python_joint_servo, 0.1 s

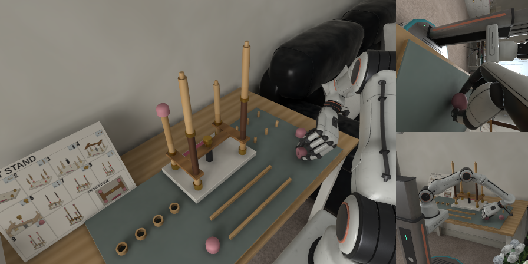R joints 61 61 70 -28 127 93, 381 -377 41, 43 53 -73, -78 62 -1, 21, tips 22 36 176, 22 93 178, 9 62 101, -14 57 90, -30 57 81. Torso joints 495. Base. Camera 84 351 781, 62 -45 -65, -65 -76 -9
arm.servo_j([1.065, 1.059, 1.214, -0.496, 2.211, 1.623])
arm.gripper.move(0.021)
arm.move_thumb(0.022, 0.036, 0.176)
arm.move_index(0.022, 0.093, 0.178)
arm.move_middle(0.009, 0.062, 0.101)
arm.move_ring(-0.014, 0.057, 0.090)
arm.move_little(-0.030, 0.057, 0.081)
torso.move(0.495)
base.move(0.000, 0.000, 0.000)

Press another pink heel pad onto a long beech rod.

arm.servo_j([1.065, 1.025, 1.228, -0.514, 2.240, 1.610])
arm.gripper.move(0.006)
arm.move_thumb(0.022, 0.052, 0.172)
arm.move_index(0.024, 0.078, 0.174)
arm.move_middle(0.009, 0.062, 0.096)
arm.move_ring(-0.014, 0.057, 0.086)
arm.move_little(-0.029, 0.057, 0.078)
